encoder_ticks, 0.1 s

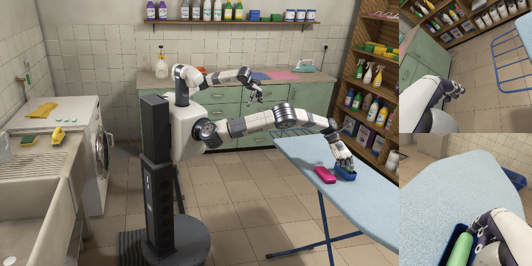R joints -57 139 18 59 95 -69 131, 621 -634 935, 30 -15 -94, -44 -90 1, 51, tips 16 1 125, 14 91 126, 6 44 70, -10 41 62, -21 40 56. L joints 103 14 -75 87 66 -97 68, 589 -15 1078, 0 0 -100, -100 0 0, 96, tips 15 12 123, 21 -106 124, 4 -106 125, -13 -107 122, -28 -104 102. Torso joints 592. Base. Camera -719 -1156 1731, 54 71 -46, 80 -60 2
1401,3629,2249,2716,3131,1260,3535,51,16,1,125,14,91,126,6,44,70,-10,41,62,-21,40,56,3215,2210,1193,3041,2797,948,2827,96,15,12,123,21,-106,124,4,-106,125,-13,-107,122,-28,-104,102,592,0,0,2048

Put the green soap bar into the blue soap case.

1396,3629,2250,2716,3129,1263,3540,36,16,5,125,15,87,126,6,44,70,-10,41,61,-21,40,56,3215,2211,1193,3042,2797,948,2827,96,15,12,123,21,-106,124,4,-106,125,-13,-107,122,-28,-104,102,592,0,0,2048
